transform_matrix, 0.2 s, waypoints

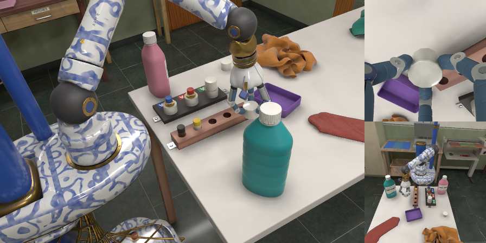R 495 -149 119, 13 -4 -99, -32 94 -8, 36, tips 0 -26 146, 23 13 146, -23 13 146. Base. Camera 60 -683 669, 29 70 -65, 88 -47 -11
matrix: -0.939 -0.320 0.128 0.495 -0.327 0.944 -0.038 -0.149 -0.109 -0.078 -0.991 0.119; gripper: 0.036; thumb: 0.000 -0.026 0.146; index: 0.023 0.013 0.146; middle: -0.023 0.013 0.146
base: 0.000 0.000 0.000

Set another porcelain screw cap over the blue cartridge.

matrix: -0.757 -0.646 0.098 0.477 -0.651 0.759 -0.023 -0.120 -0.060 -0.081 -0.995 0.120; gripper: 0.022; thumb: 0.000 -0.007 0.138; index: 0.001 0.000 0.134; middle: 0.000 0.000 0.134
